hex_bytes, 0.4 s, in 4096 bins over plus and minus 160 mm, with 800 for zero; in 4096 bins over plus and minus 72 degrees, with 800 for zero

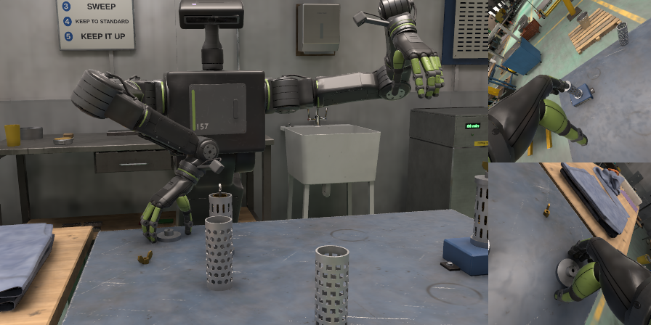R -185 379 1147, 0 100 -1, -83 0 -55, 78, tips 15 0 124, 21 93 125, 4 93 125, -13 93 122, -27 93 108. L 376 43 1131, 0 100 1, -24 -1 97, 96, tips 15 12 123, 21 -106 124, 4 -106 125, -13 -107 122, -28 -104 102. Base. Camera 394, 0 18 98, 100 1 0

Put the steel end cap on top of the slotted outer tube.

80380480280080080048A7FE8527FF8007B77FE8017BD7FC7FF7D48058037AA80F800800800800800800000800800800800800800800800800800800800800800800800800800
